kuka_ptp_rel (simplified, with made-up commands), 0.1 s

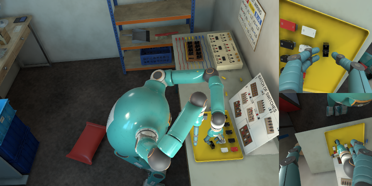R joints 8 139 67 105 -35 104 152, 320 -190 1153, 0 0 -100, 0 100 0, 126, tips 0 -75 146, 12 74 147, -12 74 147. L joints 130 30 -84 92 -76 83 -66, 436 -86 883, -1 0 -100, -90 -43 1, 31, tips 0 25 145, 12 -24 146, -12 -23 146. Torso joints 369. Base. Camera 272 -866 2188, -20 64 -74, 98 16 -12

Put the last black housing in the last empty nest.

L: PTP_REL {A1 0.01, A2 -0.01, A3 -0.31, A4 0.16, A5 0.01, A6 -0.34, A7 0.08}
